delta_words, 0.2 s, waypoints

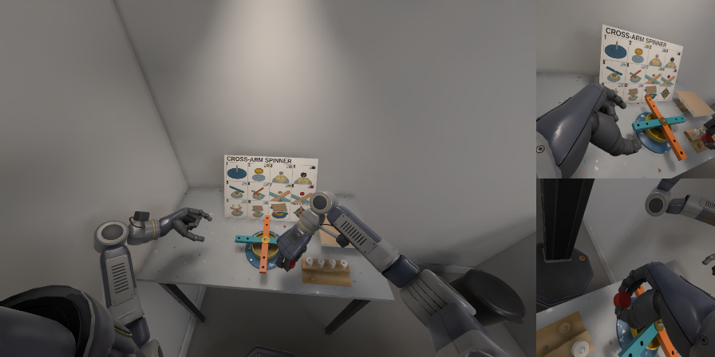R 77 595 268, 1 100 -1, -83 0 -56, 23, tips 15 28 124, 24 65 125, 6 67 125, -10 42 56, -22 42 51. L -214 518 347, 80 59 -5, -7 0 -100, 41, tips 15 -8 125, 15 -85 126, 6 -43 74, -10 -41 66, -21 -39 60. Base. Camera 710, 0 65 76, 100 0 0

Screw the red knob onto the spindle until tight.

R left 33 down 2 away 32 ccw 8 close 15t503527490i498486496m500487495r500500500l501499500 L right 0t500500500i500500500m500500500r500500500l500500500 B500500500
